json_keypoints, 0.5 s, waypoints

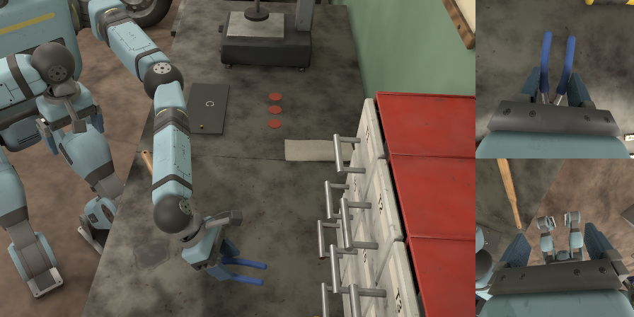R 556 -32 290, 0 0 -100, 0 -100 0, 94. L 892 101 71, 52 38 -77, 59 -81 0, 48. Camera 1359 -278 951, -55 48 -69, 65 76 1
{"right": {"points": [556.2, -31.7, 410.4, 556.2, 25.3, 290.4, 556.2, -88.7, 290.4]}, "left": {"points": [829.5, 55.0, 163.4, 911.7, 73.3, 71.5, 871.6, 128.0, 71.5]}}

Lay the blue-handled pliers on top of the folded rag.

{"right": {"points": [555.7, -31.9, 411.0, 555.8, 25.1, 291.0, 555.6, -88.9, 291.0]}, "left": {"points": [774.3, 225.6, 169.5, 852.2, 253.5, 77.9, 814.7, 297.7, 77.8]}}
